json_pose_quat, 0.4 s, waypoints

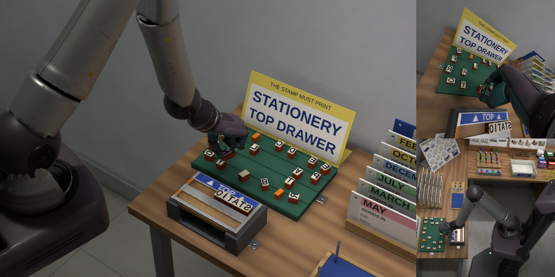R 513 30 96, 0 -1 -100, 99 -12 0, 8, tips 15 30 124, 16 62 126, 7 45 63, -10 43 56, -22 41 51. Base. Camera -167 -778 1087, 46 59 -67, 77 -63 -3
{"arm": {"position": [0.513, 0.030, 0.096], "rotation": [0.003, 0.748, 0.663, -0.005], "gripper": 0.008, "thumb": [0.015, 0.030, 0.124], "index": [0.016, 0.062, 0.126], "middle": [0.007, 0.045, 0.063], "ring": [-0.010, 0.043, 0.056], "little": [-0.022, 0.041, 0.051]}, "base": [0.000, 0.000, 0.000]}

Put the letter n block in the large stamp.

{"arm": {"position": [0.436, -0.018, 0.095], "rotation": [-0.002, 0.623, 0.782, 0.000], "gripper": 0.000, "thumb": [0.017, 0.049, 0.119], "index": [0.018, 0.043, 0.120], "middle": [0.006, 0.045, 0.063], "ring": [-0.010, 0.044, 0.056], "little": [-0.021, 0.041, 0.052]}}
